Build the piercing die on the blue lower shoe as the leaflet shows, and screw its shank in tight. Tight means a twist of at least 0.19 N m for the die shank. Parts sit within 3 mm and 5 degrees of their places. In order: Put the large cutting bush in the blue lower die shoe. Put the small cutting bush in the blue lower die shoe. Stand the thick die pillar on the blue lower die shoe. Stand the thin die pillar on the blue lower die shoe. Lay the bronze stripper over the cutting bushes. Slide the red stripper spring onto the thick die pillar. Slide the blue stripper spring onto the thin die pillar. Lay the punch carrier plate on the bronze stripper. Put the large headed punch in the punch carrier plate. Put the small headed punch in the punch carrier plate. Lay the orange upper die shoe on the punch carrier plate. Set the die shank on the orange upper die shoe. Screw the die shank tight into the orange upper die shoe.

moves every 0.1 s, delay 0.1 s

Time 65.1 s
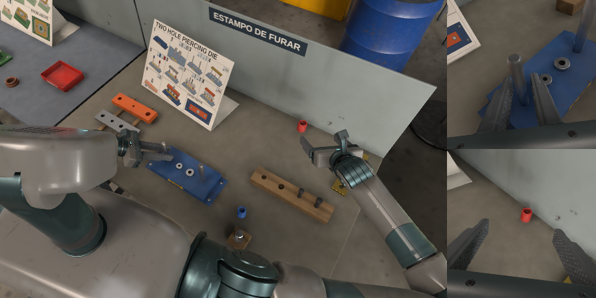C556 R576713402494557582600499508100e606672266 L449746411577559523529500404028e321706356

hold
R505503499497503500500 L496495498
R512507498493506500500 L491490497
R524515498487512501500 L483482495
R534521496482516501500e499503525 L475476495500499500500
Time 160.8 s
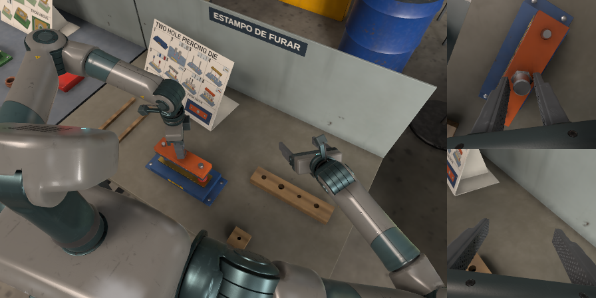C556 R558713398485557581598500518100e603679267 L462724398500600500494500600037e382639422

hold
L498500500500486499500
L498501500500464499500
L498501500500445500500
L498500499500437500500
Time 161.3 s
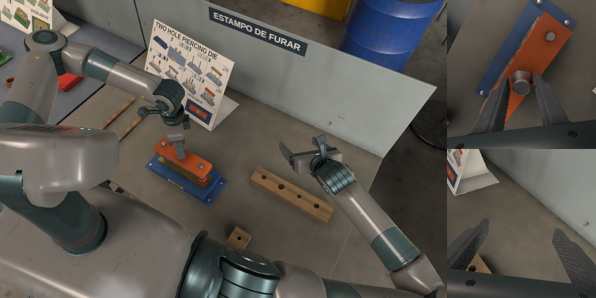C556 R558713398485557581598500518100e603679267 L462724399501600500478500598037e381640422

L499500499500435500500e499506500
L499500499500434500500
L499499499500434500500
L499499499500434500500
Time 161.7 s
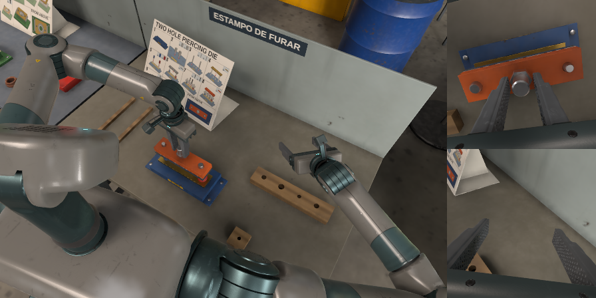C556 R558713398485557581598500518100e603679267 L462725399500600500415500553037e381643421

L499499499500434499500
L498500499500434499500
L499499499500434499500e498508499
L499500499500434500500
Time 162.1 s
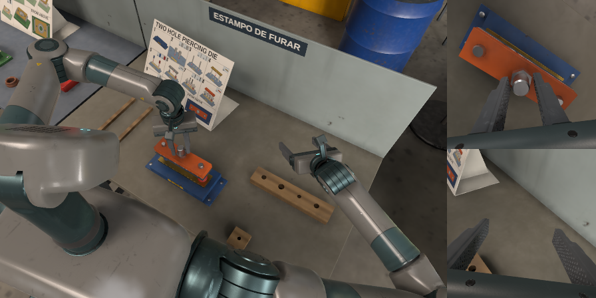C556 R558713398485557581598500518100e603679267 L462724399500600500403501475037e380646421

L499499500500434500500
L499499500500435500500
L499499499500435499500
L498500499500434499500e499510498
